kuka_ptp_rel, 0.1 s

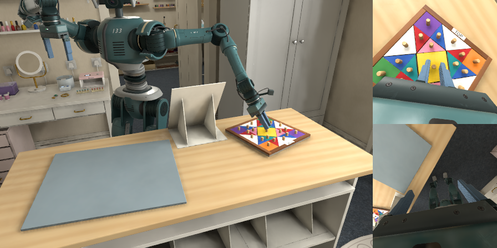R joints 119 10 -91 83 -62 97 -105, 416 18 405, 0 0 -100, 0 -100 0, 110. L joints 84 135 -129 87 -128 27 76, -42 762 52, 0 55 -84, 100 0 0, 23. Torso joints 484. Base. Camera 1074 1006 613, -76 -47 -45, -51 86 -4

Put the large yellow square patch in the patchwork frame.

L: PTP_REL {A1 -4.14, A2 0.71, A3 3.56, A4 1.45, A5 4.13, A6 0.16, A7 -2.30}
